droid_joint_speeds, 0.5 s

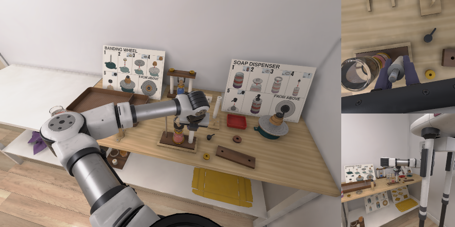R joints -65 93 94 123 109 76 -65, 728 32 125, 37 3 -93, 7 -100 0, 21. Torso joints 666. Base. Head 13 44. Camera 250 19 661, 70 17 -69, 23 -97 0

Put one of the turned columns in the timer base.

[0.00, 0.00, 0.00, 0.00, 0.00, 0.00, 0.00, 0.72, 0.000, 0.000, 0.000, 0.000, 0.00, 0.00]
